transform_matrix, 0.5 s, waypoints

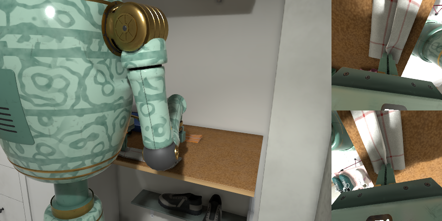R 340 -168 23, 0 1 -100, 100 9 1, 3. L 320 61 24, 1 -1 -100, -100 -8 -1, 2. Base. Camera -430 -580 440, 84 48 -25, 50 -86 1
right matrix: -0.089 0.996 0.005 0.340 0.996 0.089 0.012 -0.168 0.012 0.006 -1.000 0.023; gripper: 0.003
left matrix: 0.080 -0.997 0.008 0.320 -0.997 -0.080 -0.007 0.061 0.008 -0.007 -1.000 0.024; gripper: 0.002
base: 0.000 0.000 0.000

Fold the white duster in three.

right matrix: -0.088 0.996 0.007 0.343 0.996 0.088 0.008 -0.168 0.007 0.007 -1.000 0.014; gripper: 0.004
left matrix: 0.080 -0.997 0.007 0.321 -0.997 -0.080 -0.007 0.062 0.007 -0.006 -1.000 0.015; gripper: 0.003
